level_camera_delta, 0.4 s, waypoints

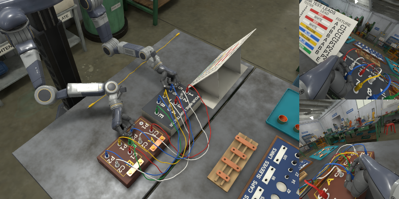R -85 982 583, 72 54 -43, -47 -8 -88, 0, tips 19 36 105, 19 57 107, 7 45 63, -10 43 55, -22 42 50. L 107 957 828, 6 49 -87, -100 0 -7, 1, tips 18 -35 106, 18 -57 107, 6 -45 63, -10 -43 55, -22 -42 50. Base. Camera 1058, 0 78 62, 100 1 0

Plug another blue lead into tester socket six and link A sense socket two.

R492504505499499501500t500516490i504483488m500500500r500500500l501499501 L500504507502501497499t502482492i504518486m500500500r500500500l501501500 B500500500
